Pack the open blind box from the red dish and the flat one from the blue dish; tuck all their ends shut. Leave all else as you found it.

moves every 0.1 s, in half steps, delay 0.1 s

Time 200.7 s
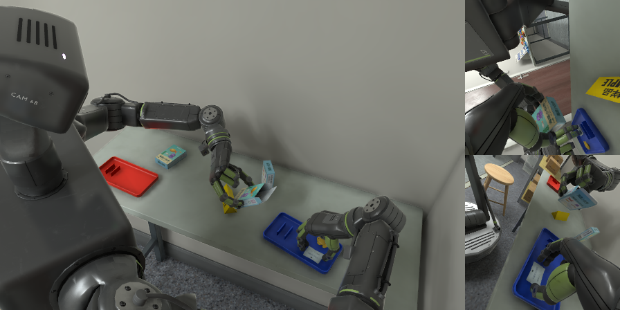C541 R555691379498600501420497561041t515519624i524575626m506575626r490540566l479539560e541648302 L512669404575544451555500584051t515486624i524420625m506420625r490457556l478458551e418645459

R499504498
hold
hold
Rt500504501i500494500m500494500
hold
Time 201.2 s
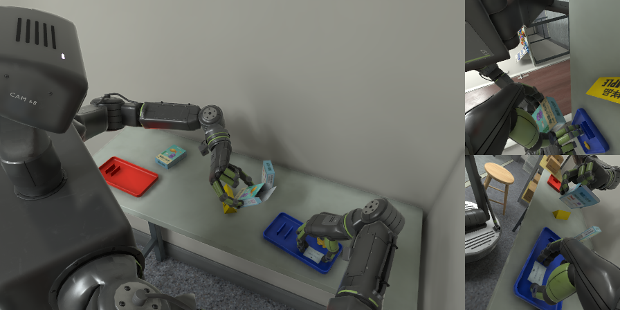C541 R555692379498600501420498561040t515519624i524575626m506575626r490540566l479539560e540649303 L512669404575544451555500584051t515486624i524420625m506420625r490457556l478458551e418645459

Rt500505500i500494500m500494500
Rt499506500i500494500m500494500
Rt499507500i500494500m500494500
Ri500494500m500494500
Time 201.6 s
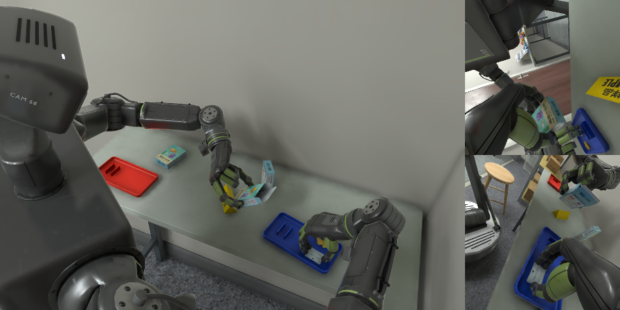C541 R555692379498600501421498561030t516521625i524567626m506566626r490540566l479539560e540649303 L512669404575544451555500584051t515486624i524420625m506420625r490457556l478458551e418645459

Rt500508499i500494499m500494499
Rt500510499i500494500m500494500
Rt500510499i500494500m500494500
Rt500509499i500495500m500495500
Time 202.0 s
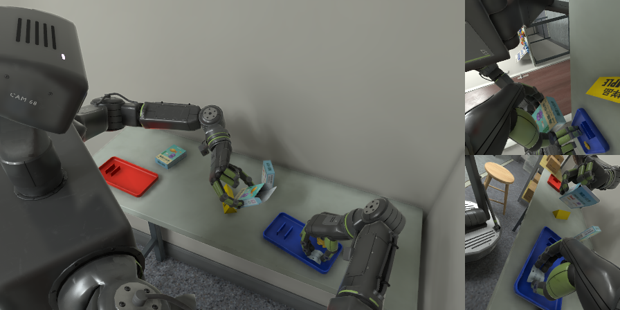C541 R555692379498600501421498561018t515526625i524560626m506559626r490540566l479539560e540648303 L512669404575544451555500584051t515486624i524420625m506420625r490457556l478458551e418645459

Rt500507499i500493499m500494499
Rt500506500i500493500m500494500
Rt500505500m500495500 Lt500483498
Rt500505500i499499499m500495500
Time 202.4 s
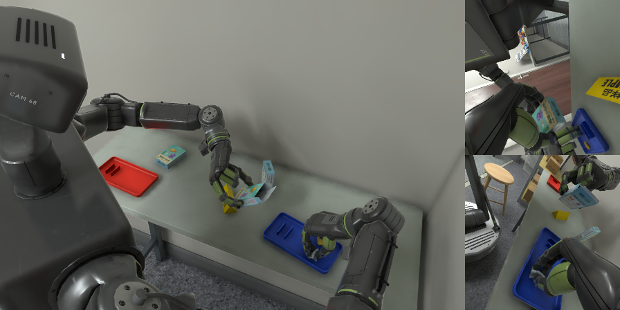C541 R555691380498600502420497561004t515535625i525554627m506553626r490540566l479539560e540649303 L512669404575544451555500584051t515486624i524420625m506420625r490457556l478458551e418645459

Rt499506500m500493499
Rt499506500m500494499
Rt500507500m500498499
Rt500507499m500496498
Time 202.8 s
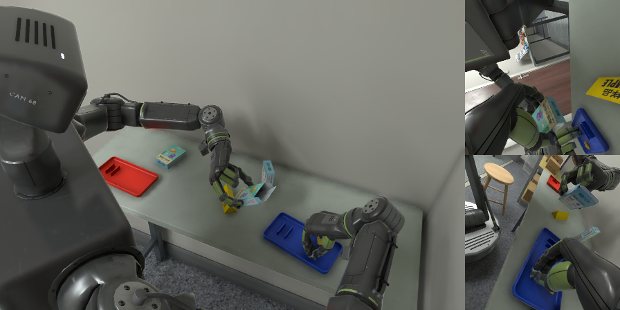C541 R555691380498600502420497560000t515538626i524554625m507552627r490540566l479539560e540649303 L512669404575544451555500584051t515486624i524420625m506420625r490457556l478458551e418645459

Rt500508497i499497499m499493497l500500499
Rt500512495i499494498m499490496r500500497l500500498
Rt500515494i499493498m499489495l501500497
Rr500500497
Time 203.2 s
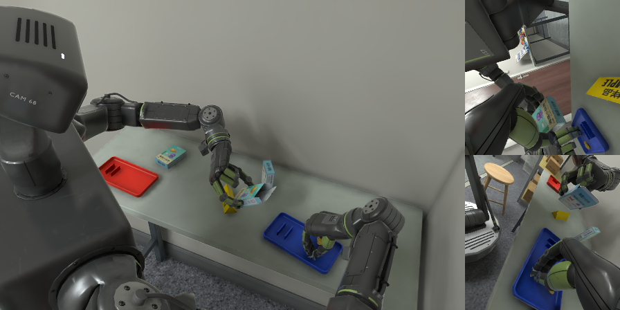C541 R555691379498600502420497560000t516539625i524553625m506552627r490540565l479539558e540649303 L512669404575544451555500584051t515486624i524420625m506420625r490457556l478458551e418645459

Rr500500497l501501497
R500504494r500500497
Rr500500497l500500498
Rr500500497l500500498
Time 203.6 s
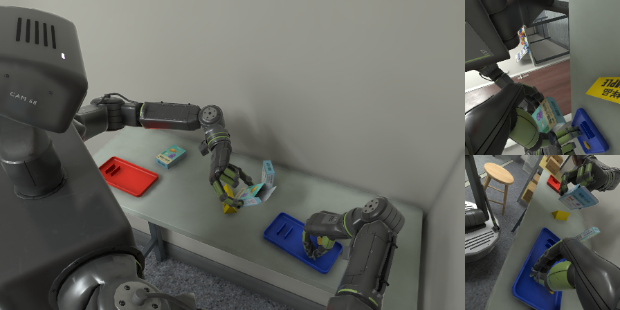C541 R555691380498600502420497560000t516539625i524553625m507552627r490540561l479540555e540649303 L512669404575544451555500584051t515486624i524420625m506420625r490457556l478458551e418645459

Rl500500498
R500498494r500501497l500501498
R500490494l500501498
R500482494
R499474498r499501499l500501499
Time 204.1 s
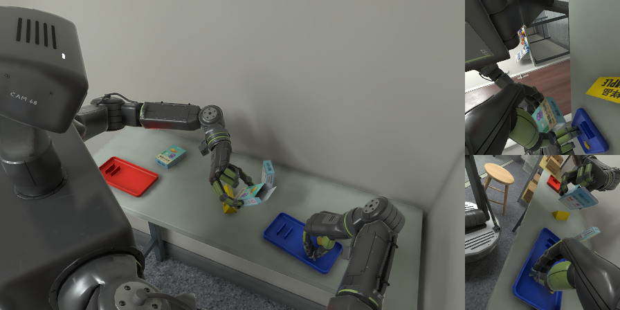C541 R555691379498600501420497561000t516539625i524553625m507552627r490540557l479540552e541648302 L512669404575544451555500584051t515486624i524420625m506420625r490457556l478458551e418646459

R497468499
R497464499r500502499l500501499
R499472498
hold
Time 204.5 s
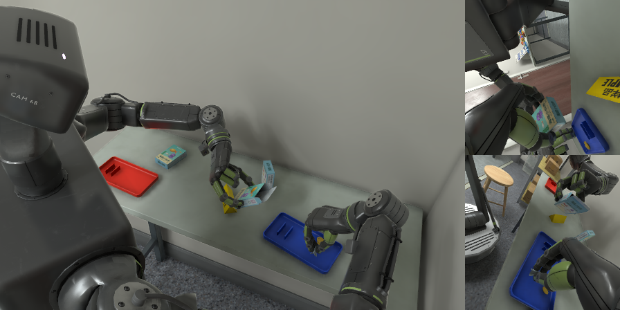C541 R555685379498600502420497561000t516539625i524553625m507552627r490541556l478541551e542646302 L512669404575544451555500584051t515486624i524420625m506420625r490457556l478458551e418645459

hold
Rr499501500
hold
hold
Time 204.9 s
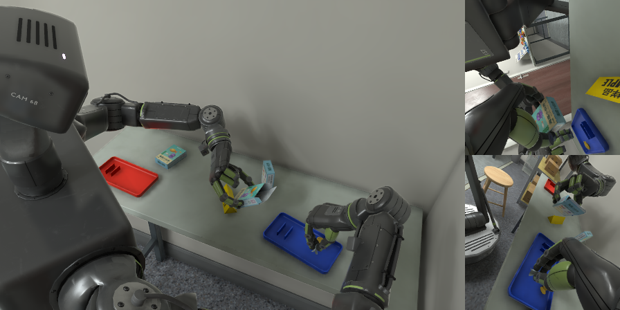C541 R555683379498600501420497561000t517539625i524553626m507552627r490543556l478542551e542646302 L512669404575544451555500584051t515486624i524420625m506420625r490457556l478458551e417645459

R497500499
hold
hold
hold
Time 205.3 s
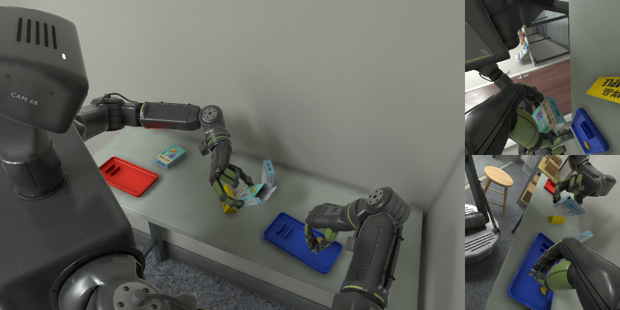C541 R555684379498600501420497561000t517539625i524553626m507551627r490543556l478542551e542646302 L512669404575544451555500584051t515486624i524420625m506420625r490457556l478458551e417645459

hold
hold
hold
R497480499e506486500
